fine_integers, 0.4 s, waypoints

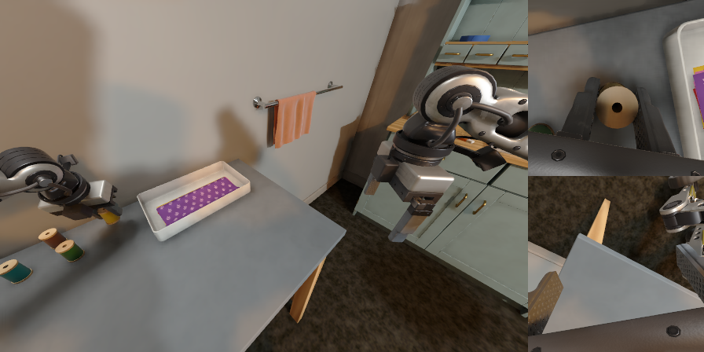R 330 -275 162, 0 0 -100, -97 23 0, 108. L 500 358 59, 37 6 -93, 15 -99 0, 31. Base. Camera 126 -12 422, 79 -11 -60, -14 -99 0
33023,-27481,16220,19531,-24564,-30,10783,50021,35813,5929,-30421,-2332,-5932,3131,0,0,0

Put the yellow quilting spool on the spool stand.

33022,-27424,16218,19594,-24544,-24,10783,48448,39058,10929,-30008,-4113,-5879,2781,0,1,7
